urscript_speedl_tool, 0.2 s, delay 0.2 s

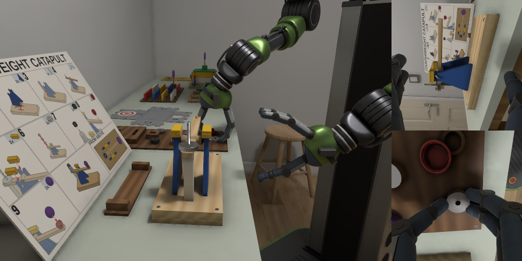R 57 285 816, 0 100 0, 100 0 -7, 22, tips 0 -20 145, 12 20 146, -12 19 147. L 152 231 596, -100 4 7, 4 100 0, 126, tips 0 75 145, 12 -74 147, -12 -74 147. Base. Camera 1069, 0 31 95, 100 0 0

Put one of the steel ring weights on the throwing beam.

speedl(in_tool([-0.072, -0.007, -0.181, 0.00, 0.00, 0.00]), a=5) # right
rq_move(241) # right
set_thumb([0.000, 0.000, 0.000]) # right
set_index([0.000, 0.000, 0.000]) # right
set_middle([0.000, 0.000, 0.000]) # right
speedl(in_tool([0.000, 0.000, 0.000, 0.00, 0.00, 0.00]), a=5) # left
rq_move(0) # left
set_thumb([0.000, 0.000, 0.000]) # left
set_index([0.000, 0.000, 0.000]) # left
set_middle([0.000, 0.000, 0.000]) # left
set_base([0.000, 0.000, 0.00])
